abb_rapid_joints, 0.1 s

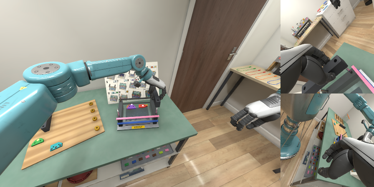R joints 83 82 -68 102 125 -87 -71, 383 -369 232, 0 0 -100, -3 100 0, 26, tips 16 26 125, 24 67 126, 6 68 126. L joints 101 10 -96 64 116 -53 -34, 554 -54 202, 1 -2 -100, -15 99 -2, 19, tips 15 -30 124, 24 -64 126, 7 -64 125. Torso joints 311. Base. Head 4 39. Camera 152 6 557, 77 6 -63, 7 -100 0
T_ROB_R: MoveAbsJ [83.2,82.1,-67.8,101.6,125.0,-86.9,-70.8], vmax, fine, tool0;
T_ROB_R: g_MoveTo 26.5;
T_ROB_R: Set_thumb [15.5,25.9,124.6];
T_ROB_R: Set_index [23.8,67.0,125.6];
T_ROB_R: Set_middle [6.0,67.7,125.8];
T_ROB_L: MoveAbsJ [101.1,9.8,-96.3,64.4,115.9,-53.4,-34.3], vmax, fine, tool0;
T_ROB_L: g_MoveTo 18.6;
T_ROB_L: Set_thumb [15.3,-30.1,124.0];
T_ROB_L: Set_index [23.9,-63.5,125.7];
T_ROB_L: Set_middle [6.9,-63.7,125.2];
Set_torso [311.2];
Set_base [0.0,0.0,0.0];
Set_head [4.1,39.4];

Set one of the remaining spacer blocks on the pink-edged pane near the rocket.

T_ROB_R: g_MoveTo 26.4;
T_ROB_R: Set_thumb [15.6,25.9,124.6];
T_ROB_R: Set_index [23.7,66.9,125.5];
T_ROB_R: Set_middle [6.0,67.6,125.8];
T_ROB_L: MoveAbsJ [100.6,9.2,-96.7,64.0,115.1,-52.9,-34.3], vmax, fine, tool0;
T_ROB_L: g_MoveTo 3.9;
T_ROB_L: Set_thumb [17.3,-49.8,117.8];
T_ROB_L: Set_index [22.8,-53.6,122.8];
T_ROB_L: Set_middle [5.5,-54.6,121.9];
Set_base [0.0,0.1,0.0];
Set_head [4.2,39.4];
